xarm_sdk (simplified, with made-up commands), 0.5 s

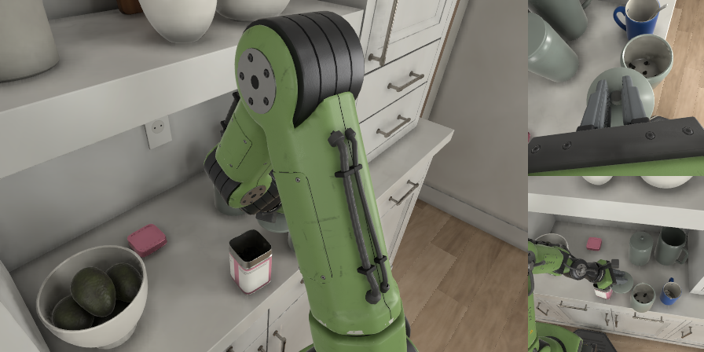R 342 -225 1104, 30 -62 -72, -90 -43 0, 19. Camera -11 194 1594, 55 -57 -61, -71 -70 2
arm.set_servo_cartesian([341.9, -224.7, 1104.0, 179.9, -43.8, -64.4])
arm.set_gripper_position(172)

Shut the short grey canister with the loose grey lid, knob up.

arm.set_servo_cartesian([323.5, -313.9, 1091.6, 180.3, -43.9, -71.6])
arm.set_gripper_position(0)
